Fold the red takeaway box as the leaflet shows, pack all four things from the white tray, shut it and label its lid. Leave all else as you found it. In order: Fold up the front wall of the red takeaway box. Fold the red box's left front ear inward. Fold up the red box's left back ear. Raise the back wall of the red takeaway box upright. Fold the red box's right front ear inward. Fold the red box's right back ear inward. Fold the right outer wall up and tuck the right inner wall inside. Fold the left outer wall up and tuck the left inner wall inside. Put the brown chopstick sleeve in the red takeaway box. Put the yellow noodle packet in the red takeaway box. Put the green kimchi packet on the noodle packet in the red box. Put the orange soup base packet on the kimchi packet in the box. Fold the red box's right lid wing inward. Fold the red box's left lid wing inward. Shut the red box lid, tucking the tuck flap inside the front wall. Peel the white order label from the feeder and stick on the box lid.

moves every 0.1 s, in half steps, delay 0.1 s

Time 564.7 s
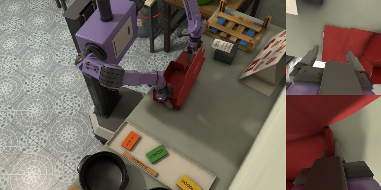C556 R515845465535592482454500411014e452736435 L551842550498600494454493412094e526731610

L502534491e515518486
L499518486
L494506483
L494502481
L496502484
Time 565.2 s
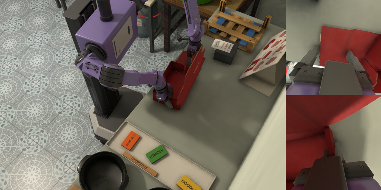C556 R515845465535592482454500411014e452736435 L550847549498600494453494412094e528734606

hold
hold
L500494490
L500486490
L499474486
